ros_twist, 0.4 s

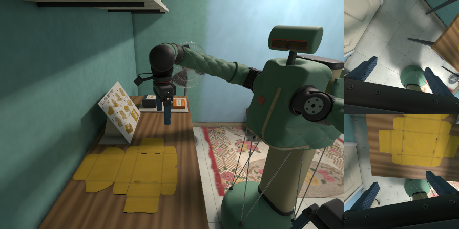R 773 154 355, 0 0 -100, 0 -100 0, 110. L 609 692 272, 11 -18 -98, 10 -98 19, 110. Base. Camera 939 815 689, -26 -86 -44, -96 29 0

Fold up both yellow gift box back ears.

right_twist: {linear: {x: 0.001, y: 0.001, z: -0.001}, angular: {x: 0.00, y: 0.00, z: 0.00}}
right_gripper: {position: 0.110}
left_twist: {linear: {x: 0.101, y: -0.025, z: -0.127}, angular: {x: -0.22, y: -0.12, z: 0.03}}
left_gripper: {position: 0.110}
cmd_vel: {linear: {x: 0.000, y: 0.000}, angular: {z: 0.000}}
